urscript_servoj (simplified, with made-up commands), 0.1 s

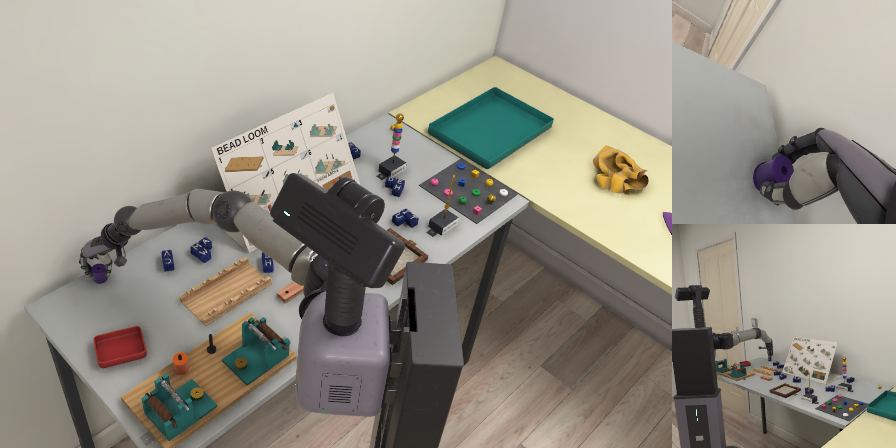R joints 99 42 33 46 -33 -26 -17, 644 -405 826, 0 0 -100, 100 -6 0, 25, tips 12 19 105, 20 56 106, 5 56 106, -8 34 56. Torso joints 741. Base. Camera 105 845 2210, -2 -73 -68, -100 -3 7
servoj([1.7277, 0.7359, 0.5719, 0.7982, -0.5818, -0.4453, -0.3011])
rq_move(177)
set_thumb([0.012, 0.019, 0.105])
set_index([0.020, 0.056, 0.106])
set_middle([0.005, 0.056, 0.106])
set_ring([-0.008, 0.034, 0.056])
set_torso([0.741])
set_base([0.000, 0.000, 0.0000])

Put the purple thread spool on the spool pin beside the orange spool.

servoj([1.7360, 0.7364, 0.5643, 0.8087, -0.5852, -0.4415, -0.2936])
rq_move(227)
set_thumb([0.013, 0.030, 0.102])
set_index([0.019, 0.052, 0.104])
set_middle([0.005, 0.053, 0.104])
set_ring([-0.008, 0.034, 0.053])
set_base([0.000, 0.000, -0.0001])
